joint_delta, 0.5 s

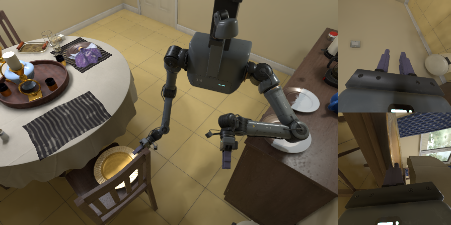R joints -13 9 -13 57 45 23 127, 397 -418 493, 87 -46 -15, 13 -7 99, 2. L joints 58 46 -71 129 27 -95 145, 562 185 992, 89 21 -39, -38 -9 -92, 30. Torso joints 281. Base. Camera 1086 119 1897, -61 -24 -75, -35 94 -1

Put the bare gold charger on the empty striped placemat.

R487504498527507498494498 L501500499500500500501500 B500500500
